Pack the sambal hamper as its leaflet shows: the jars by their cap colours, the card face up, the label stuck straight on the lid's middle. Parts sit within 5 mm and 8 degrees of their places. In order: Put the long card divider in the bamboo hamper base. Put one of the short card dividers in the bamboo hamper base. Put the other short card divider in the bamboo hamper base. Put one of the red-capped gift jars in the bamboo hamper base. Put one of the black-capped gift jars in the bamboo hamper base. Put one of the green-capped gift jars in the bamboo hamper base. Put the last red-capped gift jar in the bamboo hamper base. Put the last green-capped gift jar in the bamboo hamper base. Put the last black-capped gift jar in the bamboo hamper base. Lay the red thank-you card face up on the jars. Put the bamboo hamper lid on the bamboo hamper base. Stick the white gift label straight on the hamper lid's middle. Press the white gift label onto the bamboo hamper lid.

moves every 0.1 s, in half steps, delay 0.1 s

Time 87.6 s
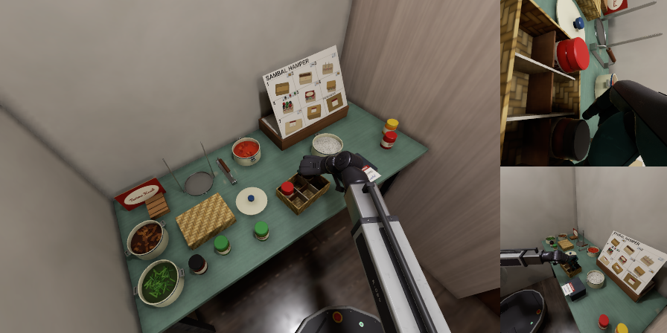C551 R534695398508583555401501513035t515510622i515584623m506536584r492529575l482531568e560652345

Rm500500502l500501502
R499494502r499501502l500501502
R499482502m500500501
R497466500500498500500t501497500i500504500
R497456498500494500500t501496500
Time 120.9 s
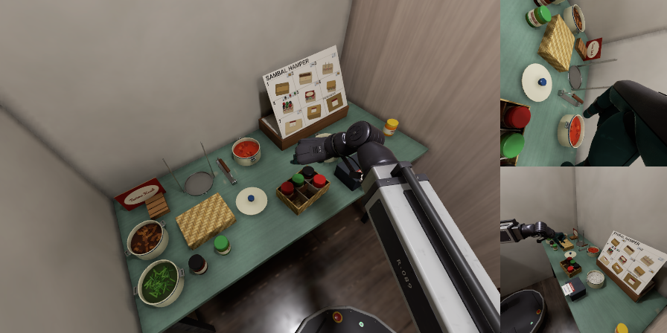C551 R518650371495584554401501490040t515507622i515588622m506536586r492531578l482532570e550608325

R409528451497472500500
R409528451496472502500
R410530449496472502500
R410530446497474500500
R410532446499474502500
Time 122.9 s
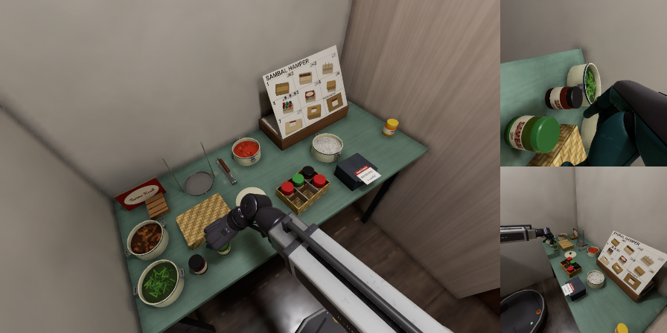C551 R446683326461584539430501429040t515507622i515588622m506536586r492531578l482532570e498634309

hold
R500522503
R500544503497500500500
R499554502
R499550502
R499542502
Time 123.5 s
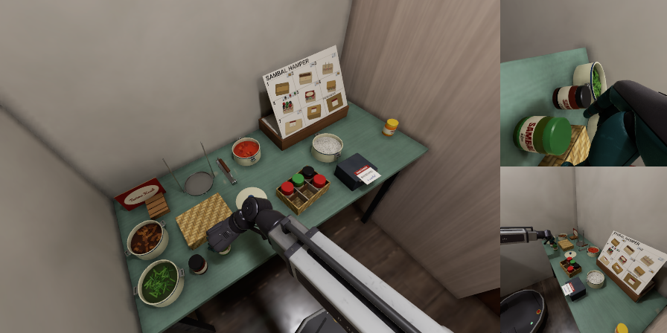C551 R446691326461584538430500429040t515507622i515588622m506536586r492531578l482532570e498642310

R502532501
R502518501
hold
hold
Rt500501500i500499500
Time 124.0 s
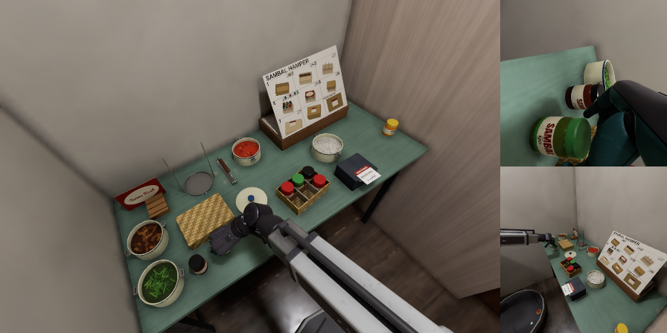C551 R446697326461584538430500429040t515507622i515588622m506536586r492531578l482532570e498646310

Rt500505500i500495501
R499500502t500508500i500492501
Rt500510500i500492500
Ri500494500
Rt500501500i500498500
Rt501493500i500498500
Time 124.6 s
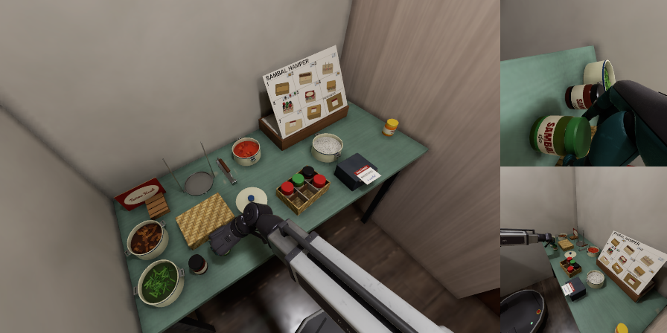C551 R446697326461584538430500429026t515517622i515579623m506536586r492531578l482532570e498645310

Rt501498500i500493500m500500499r500500498l501500499
Rt501506499i501487499m500498496r500499496l501499496
Rt500512498i501486498l502499496
Rt500512498i501488499m500498496r500499496l502499496
Rt501513498i501487499m500498496r500499496l501499496
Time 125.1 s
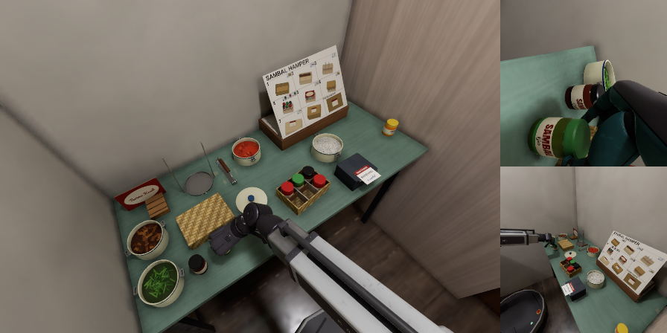C551 R446697326461584538430500429025t515514622i515574623m506534583r492531575l483531566e498646310

Rm500499496r500499496l501499496
Rm500499496r500499496l501499496
Rt500512498i501487498m500499496r500499496l501500496
Rt500510498i501489498m500499496r500499496
Rt500508499i501491499m500499496r500499496l500500498
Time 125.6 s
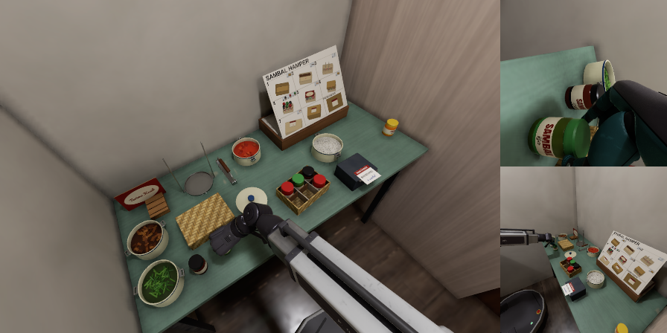C551 R446697326461584538430500429024t516514622i515574623m506532576r492529569l484530559e498645310

R499496502t500511498i501488498m500499496r500499496l500500498
R502474501t500512498i501487498r500500496
R506448505500502500500i501486498m500500497l500501499
R526434518500510500500r500500497
R548434536500518500500
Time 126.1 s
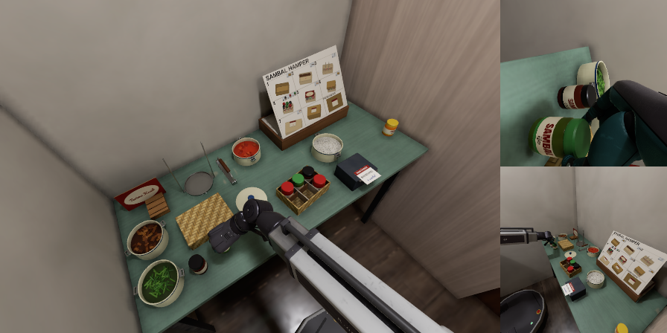C551 R448688328463584539428500431023t516515622i515574623m507532571r492528565l483531557e500638310

R570444550499522502500
R581460559500520500500
R587470561500520500500
R586476563500520500500
R587480564500518500500
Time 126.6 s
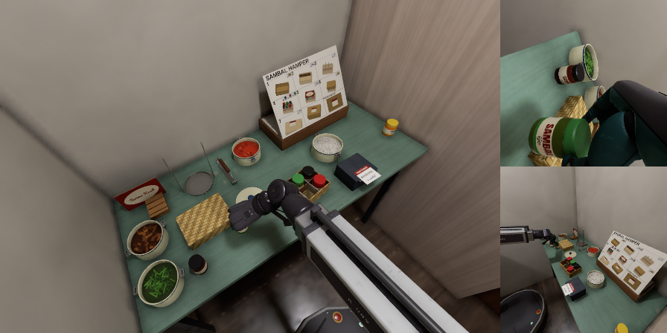C551 R469677341469584545416499445023t516515622i515574623m507532571r492528565l483531556e518630315

R590480564500518497500
R591480562500520497500
R591480562501522498500
R591480559501522498500
R592480558501524498500
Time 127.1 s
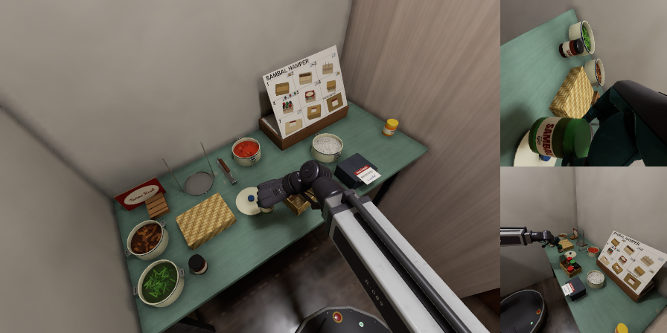C551 R494672357478584549408499460023t516515622i515574623m507532571r492528565l483531556e536625322

R593480556501526498500
R595482555501526498500
R594484552501526498500
R593488551501528498500
R587496548501528498500
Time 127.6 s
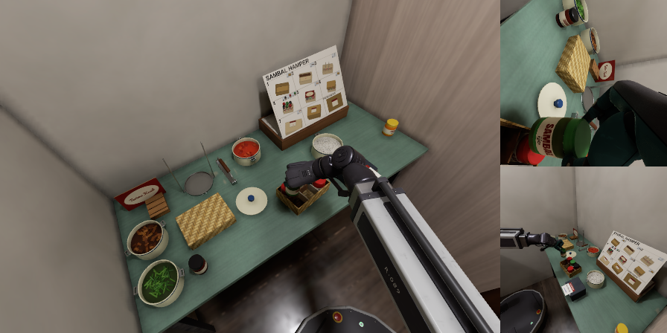C551 R519667370490584553402499482023t516515622i515574623m507532571r492528565l483531556e553622326

R575508544500524500500
R554522532500520500500t499512498m500501499r500501498
R534528522501516498500
R513520510500510497500
R502508504
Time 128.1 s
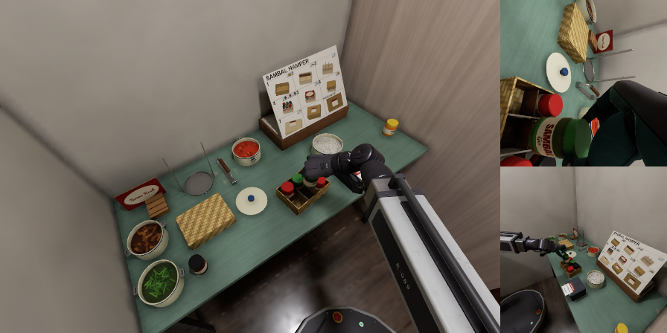C551 R532672377498584554400499498024t515515622i515574623m507532570r492529564l483531556e561625328

hold
hold
R497520500
R494542501500500497500
R494546501498500496500
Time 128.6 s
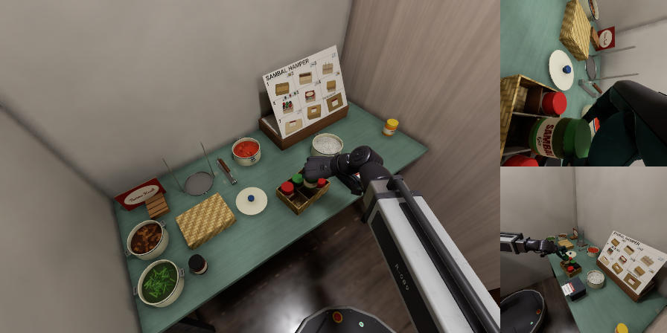C551 R532676377500584554400500499024t515515622i515574623m507533570r492529564l483531556e561628329

R496540499
R497534500
R497530500
R499530502
R499532502
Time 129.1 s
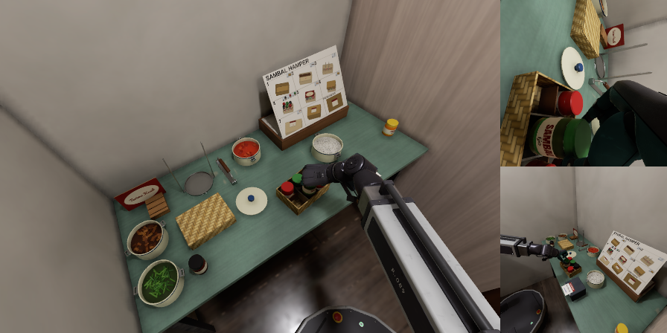C551 R532685377500585553400501499024t515515622i515574623m507533570r492529564l483531556e560635329

R499534502
R498538499
R498540499
R499534502
R499520502
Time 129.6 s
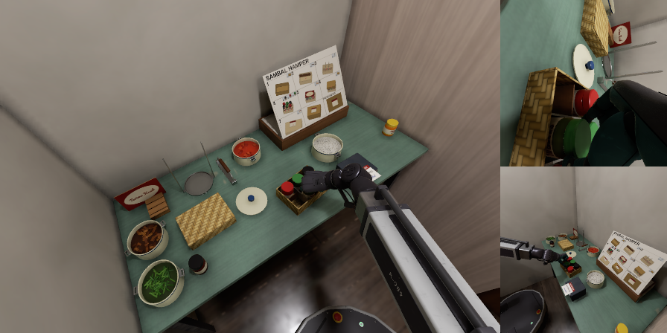C551 R532695377500585553400501499024t515515622i515574623m507533570r492529564l483531556e560643330

hold
hold
hold
R499502502t500506499i501493499r500500499
Rt499500500i499500500r500500501l501500500
Rt500499500i500501500r499500500l499500500
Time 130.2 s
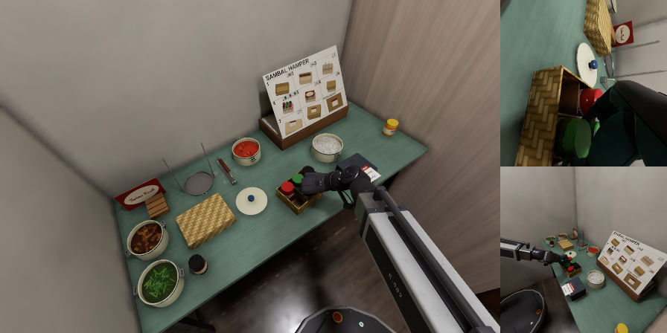C551 R532696377500585553400501499024t515514622i515575623m507533570r493529564l483531556e560644330

Rt500499500r500500499l499500500
Rt500499500i501500500r500500499l500500501
Rt500499500i500501500l501500500
Rt500495500i500505500m500500501r500500501l501500501
Ri500507500m500501508r499501507l500500506
Rt500498500m500502509r499501506l500500509
Rt500501500m500502509r499500506l500501510
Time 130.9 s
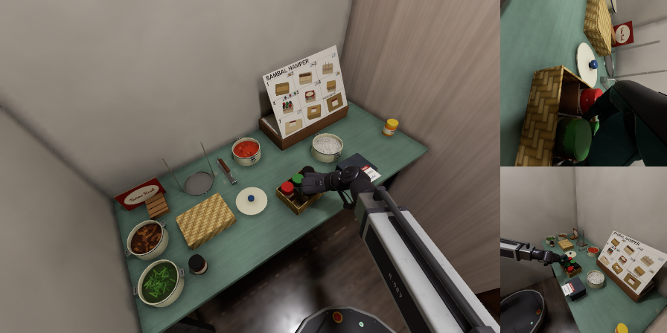C551 R532696377501585553400501499034t515509622i515583623m507533576r492529569l482531561e560644330

Rt500502500m500503508r500501507l500501505
Rm500502507r500502506l500502504
Rr500501503l500501502
Rr499501502l500500504
Rm500500502
Rl500500502
Rl500500501
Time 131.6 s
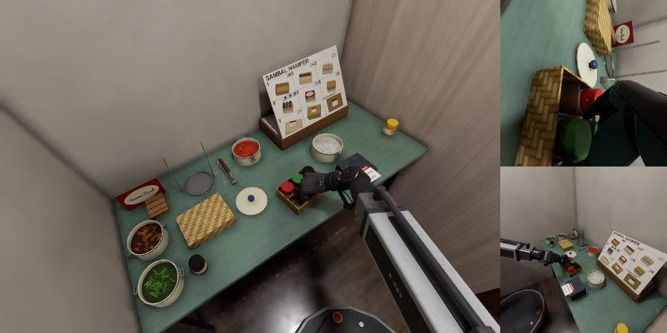C551 R532696377501585553400501499034t515511622i515583623m507536586r491531578l482532570e560644330

R497492500
R497478500
R497464500497502500500t500498500i500503500
R497454500496506499500t500496500i500504500
R488452496492514501500
R475456490486522502500i500502500
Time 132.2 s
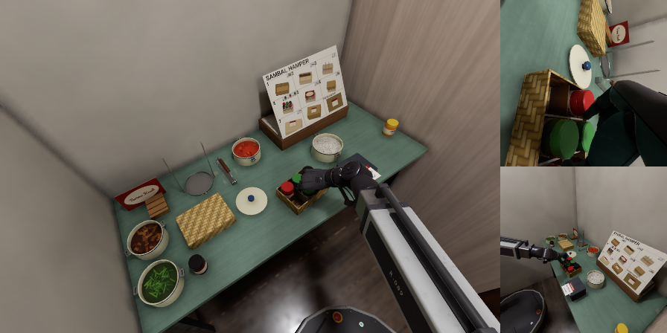C551 R531688377502586551400502502038t514508622i515587623m507536587r491531578l482532570e558636329

R460464483480530502500
R448472479479532501500
R441478474478534503500
R437484470479534504500
R434488468479534504500
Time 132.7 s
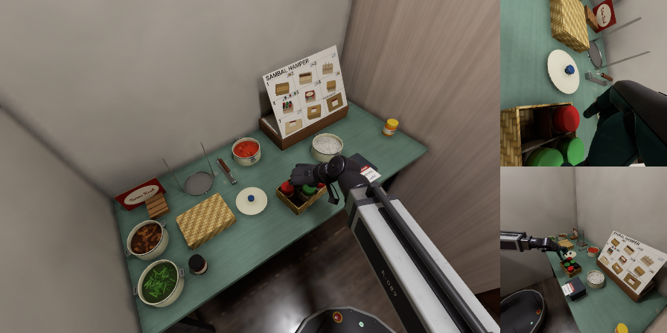C551 R520680371512594533404502528040t515507622i515588622m507536587r491531578l482532570e544628324

R431492468479534504500
R429494467481534505500
R428494466481534505500
R427494463482534506500
R426494462483536505500
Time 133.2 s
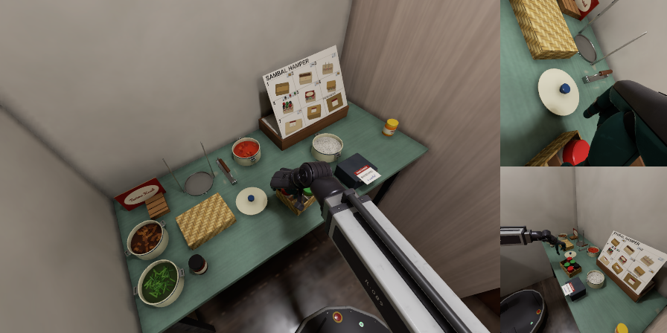C551 R502678361515598512417506555040t515507622i515588622m507536587r491531578l482532570e527624319

R424496460485538506500
R425496459487538507500
R428496458488536511500
R427496457490536513500
R427496457491538511500
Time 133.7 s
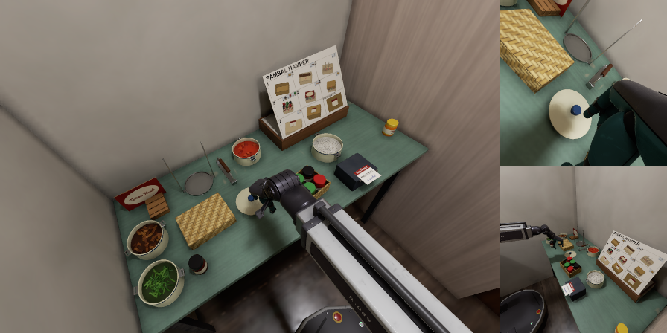C551 R484677351511599497436509577040t515507622i515588622m507536587r491531578l482532570e513623312

R427496457493538512500
R428496456494536513500
R428498453496536515500
R430498452498536516500
R433498452499536517500
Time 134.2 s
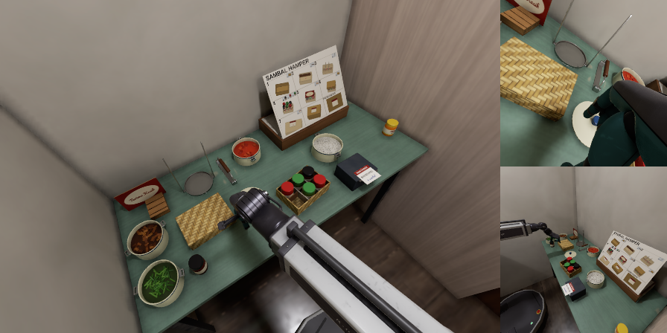C551 R463676338496599490467508594040t515507622i515588622m507536587r491531578l482532570e494623298

R433496452501536518500
R435498451502536520500
R438500453501534521500
R440500453503532522500
R442502454505532522500
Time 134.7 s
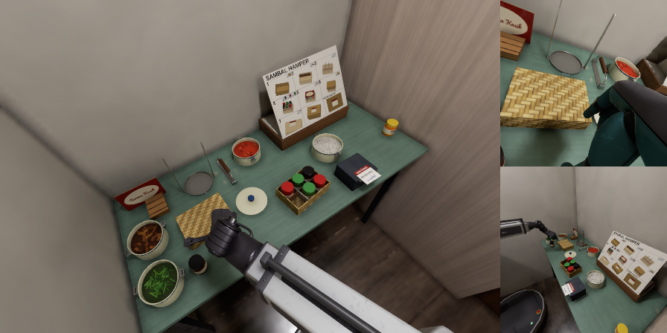C551 R445676325476597497497503600040t515507622i515588622m507536587r491531578l482532570e481625284

R446504455505532522500
R448508456507532523500
R451512459507532523500
R458518466505530522500
R466522473504528521500
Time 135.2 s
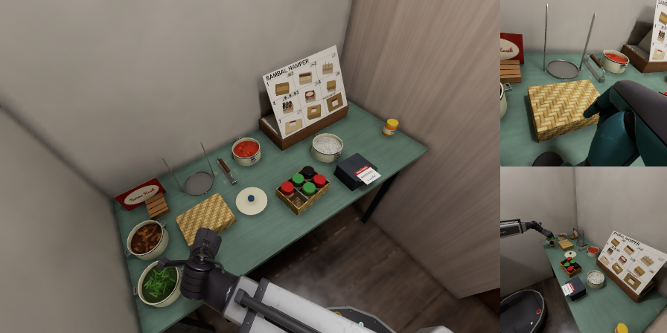C551 R432677315460591511523499597040t515507622i515588622m507536587r491531578l482532570e471629272

R476526481504524518500
R486524489504518514500
R494520495504512508500
hold
hold
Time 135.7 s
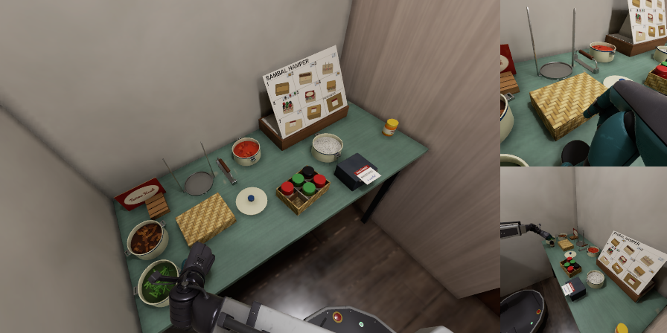C551 R426683310451584524542499591040t515507622i515588622m507536587r491531578l482532570e465637264

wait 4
R502500504
hold
hold
hold
R500524503499500502500
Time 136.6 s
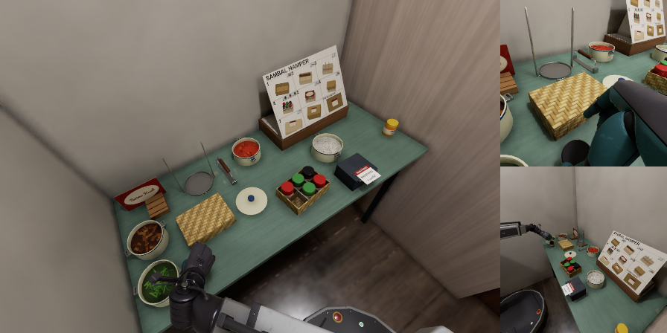C551 R426683311451584524542499591040t515507622i515588622m507536587r491531578l482532570e465637265

R500546503
R502554504499498502500
R502550504497498500500
R502542504
R500534503
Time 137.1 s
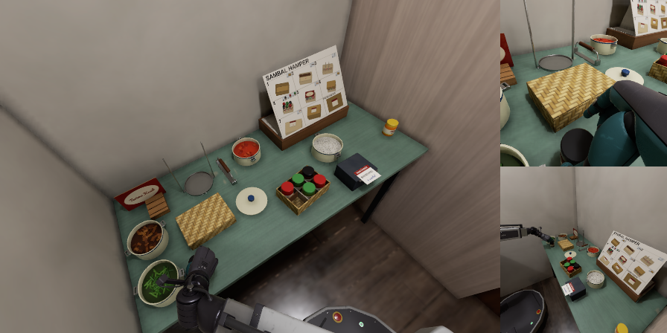C551 R426693311450584522541500591040t515507622i515588622m507536587r491531578l482532570e465645265

R500518503
hold
R502500501
Rt500503500i500499500
Rt500506500i500495501
Rt500509500i500492501
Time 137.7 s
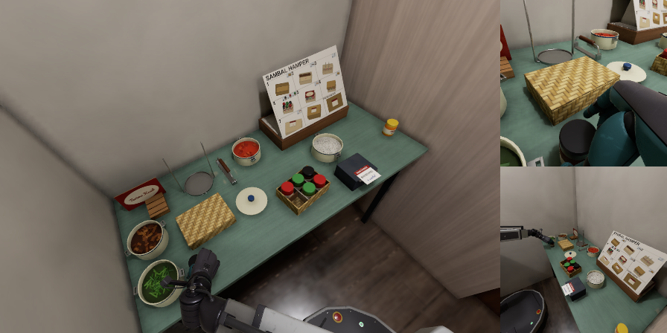C551 R426697311450584522541501591039t515508622i515587622m507536587r491531578l482532570e465649266

Rt500509500i500492501
Ri500494500
Rt500494500i500493500
Rt500496500i500501500m500500499
Rt501504499i501495500m500499497r501499496l501500498
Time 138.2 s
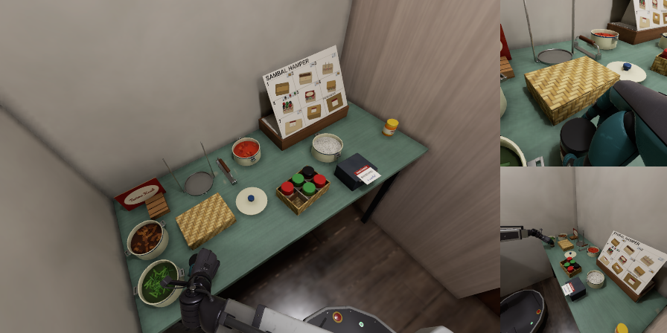C551 R426697311450584522541501591026t515516622i515577623m507536587r491531578l482532570e465649266

Rt501517497i501486498m500498496l502499496
Rm500498496r500499496
Rt501515497i501485498m500498496r500499496l502500496
Rm500498496r500499496l501499496
Rm500499496r500499496l501499496
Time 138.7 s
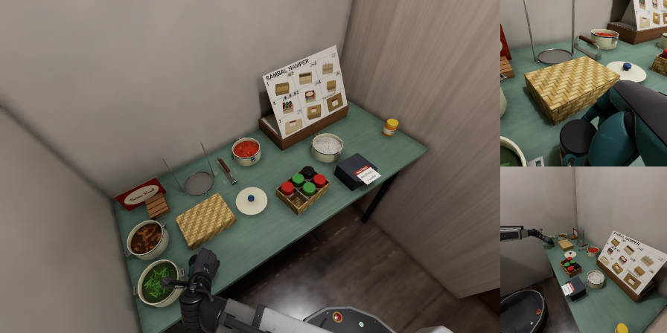C551 R426697311450584522541501591023t515516622i515575623m507533581r492530574l483531565e465649266

Rm500499496r500499496l501499496
Rm500499496r500499496
Rm500499496r500499496l500500498
Rm500499496r500499496l500501498
R500496503
R500474503m500500497r500500496l500501499
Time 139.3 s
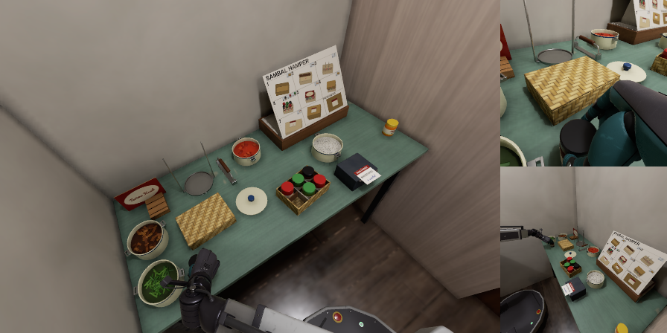C551 R426697311450584522541501591022t515516622i515575623m507531573r492528567l483531558e465649266

R506448505500504500500
R525434517500516500500
R548434530500530500500m500501498r500501497l501500500
R568444543500536500500
R582458555500536500500
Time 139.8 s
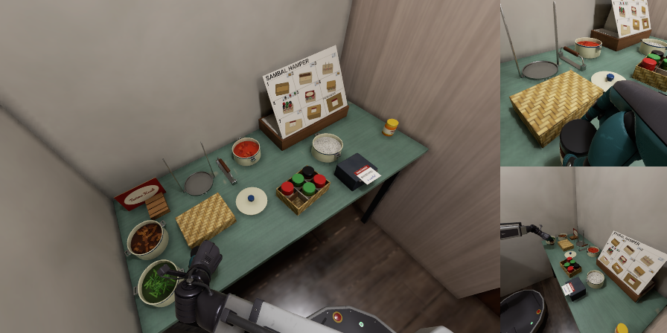C551 R433683315454584528554501584023t515516622i515575623m507532571r492529565l483531557e466639267

R588470560500536500500
R592474561500536500500
R592478561501534498500
R592478561501534498500
R591480562500534500500
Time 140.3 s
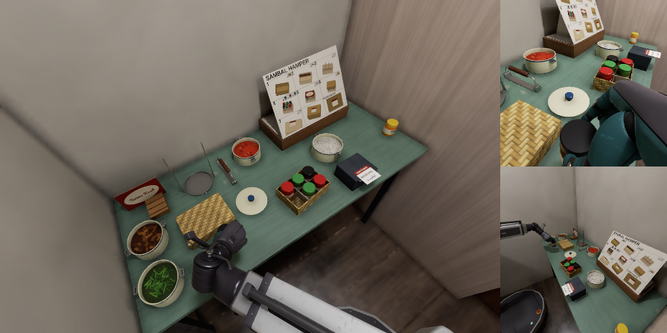C551 R459675331466584542578501562023t515516622i515575623m507533570r492529564l483531556e478630278

R592480561500534500500
R594482562501534498500
R594482562501534498500t500514497
R594482562501534498500
R594482562500534497500
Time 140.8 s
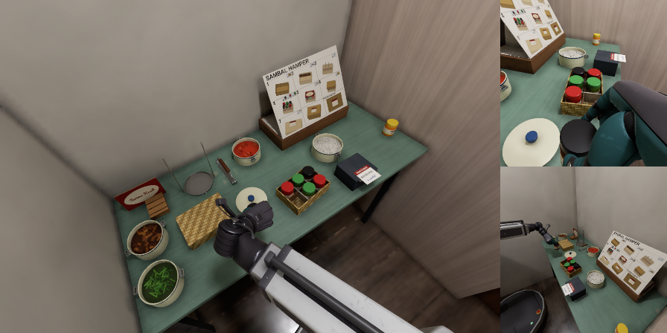C551 R484670346479584550593502537023t514516622i515575623m507533570r492529564l483531556e489626292

R594484562500534497500
R592486561501532498500
R595488560501534498500
R594494559500534500500
R583504553500534500500
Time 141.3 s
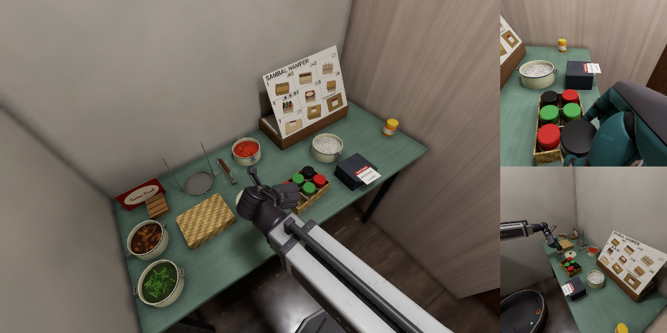C551 R506667359493584553599501512023t514516622i515575623m507533570r492529564l483531556e498624305

R569514545501532498500
R546524532501526498500
R528528520500520497500
R510520510
R502508504500504500500
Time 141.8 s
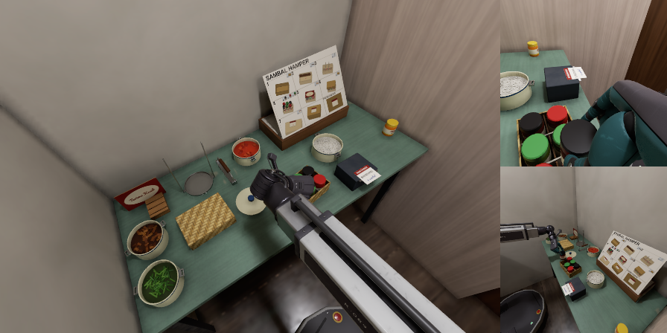C551 R520672368505584553599501489023t514516622i515575623m507533570r492529564l483531556e503628320

hold
hold
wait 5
R500520500t502515498
R500540500500500503500
R500546503
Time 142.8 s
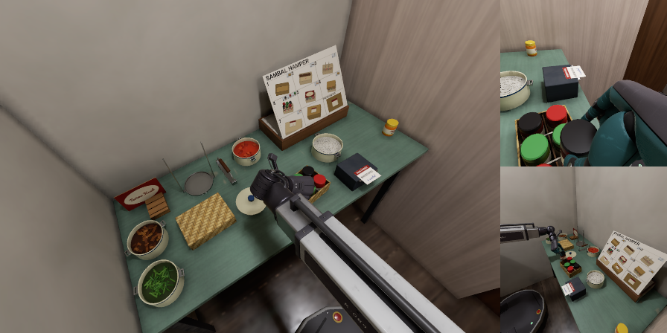C551 R520674367505584553599501488023t514516622i515575623m507533570r492529564l483531556e504629320

R500540503
R500532500499500502500
R500530500
R500530500
R499532502
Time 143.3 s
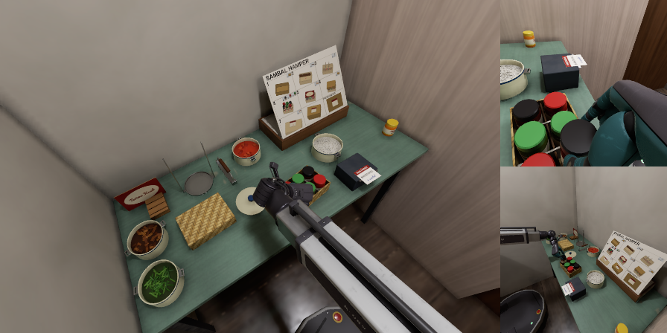C551 R521684367504584553599503488023t514516622i515575623m507533570r492529564l483531556e504637320

R499534502
R499536502
R500538500
R500536500
R500520500
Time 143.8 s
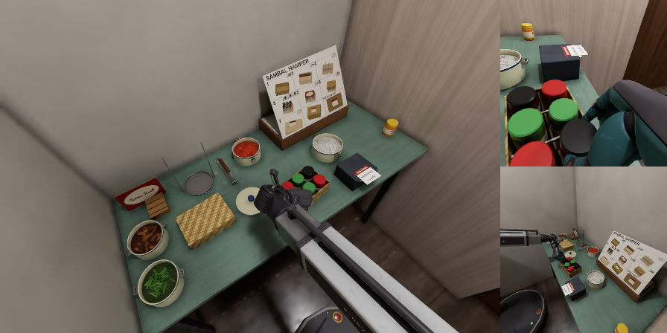C551 R521694368504584553599503488023t514516622i515575623m507533570r492529564l483531556e504647321

hold
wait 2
R499500502t501511498i501489499
Rt500504500i500496500r500500499
Rt500499500i500501500r500500499l500500499
Rr499500500l499500500
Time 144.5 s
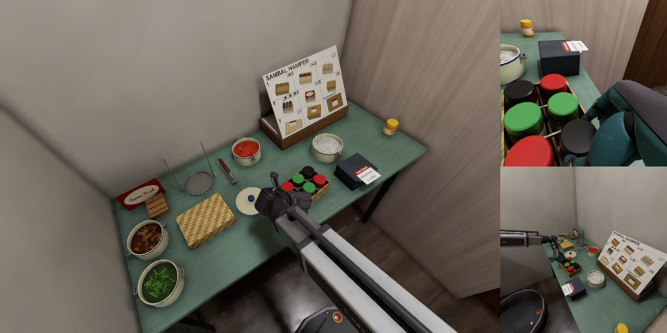C551 R521696367504584553599503488024t514515622i515576623m507533570r493529564l483531556e504647321

Rt500499500i500501500r499500500l500500501
Rr500500501l500500501
Rt500497500i500503500r501500500l501500500
Rt501495500i500506500m500500505r500500503l500500502
Rt501497500m500502509r499501507l500500508
Rt501499500m500502509r499501505l500500506
Rm499503509l500501509
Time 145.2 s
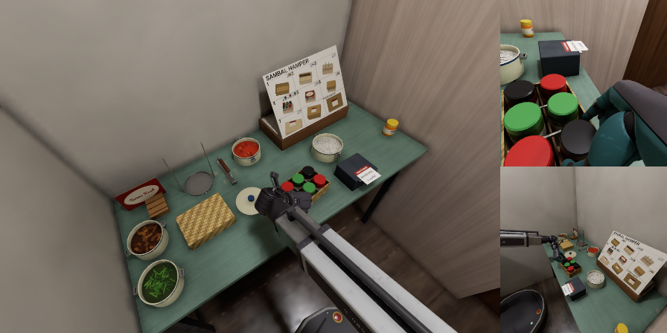C551 R521696367504585553599503488033t515510622i515583623m507533576r492529570l483531561e504647321

Rt500501500m499501503r500501503l500501505
Rm500501503r500501503l500501505
Rm500501503r500501503l500501504
Rr500501503
R500500503m500501503
R500488503m500501502r500500502l500501502
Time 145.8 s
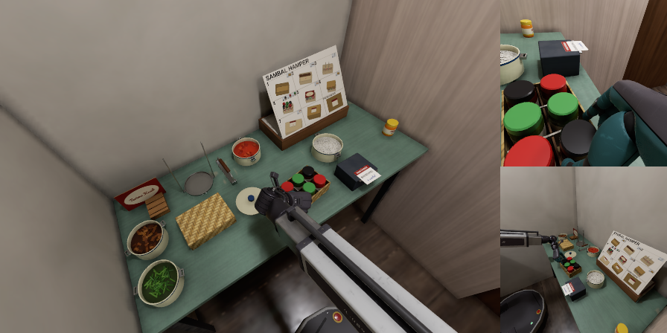C551 R521696367504585553599503488034t515511622i515584623m506536584r492531576l482532569e504647321

R499476502m500500502
R500466500
R499464502m500500501
R499476502
hold
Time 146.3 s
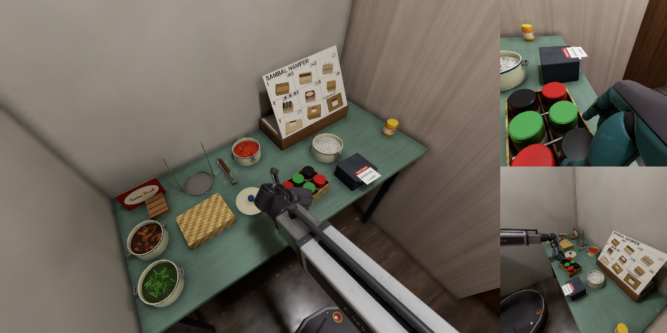C551 R521689367504585553599503488034t515511622i515584623m507536586r492531578l482533570e504641321

hold
hold
Rt500499500i501501500m500500501
Rt500495500i502506499m499505507
Rt500488501i503513498m498521527
Rt500483500i506517497m499550535
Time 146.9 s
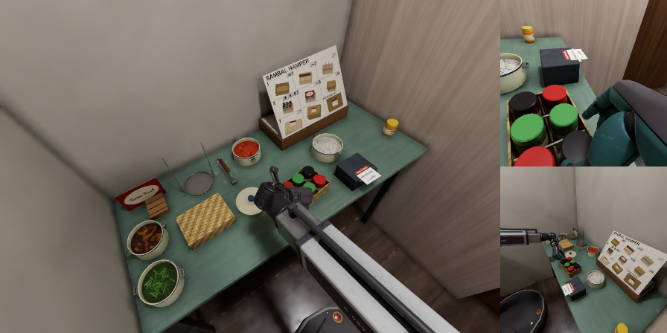C551 R521689367504585553599503488045t515506623i517590622m505542597r492531578l482533570e504641321

Rt500484499i506514497m501559527
Ri505508498m502546510
Ri503503499m501525500
hold
hold
